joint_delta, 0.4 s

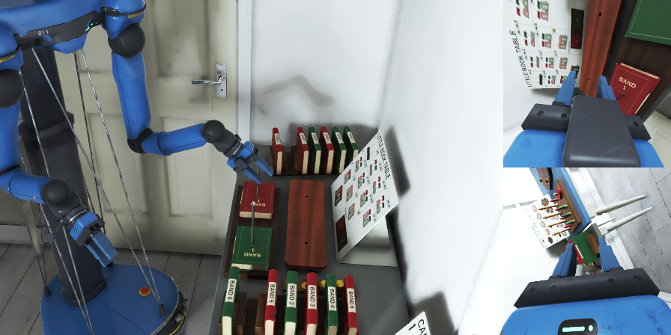R joints 4 -29 140 4 -56 -94, 430 -227 219, 82 0 -58, -58 0 -82, 42. L joints 9 -4 122 -15 -73 -73, 528 343 208, 64 36 -68, -60 -31 -74, 43. Torso joints 681. Base. Camera 1325 -826 1209, -48 67 -57, 80 60 2

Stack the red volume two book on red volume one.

R499500500499500501500 L644654419628278352500 B500500500
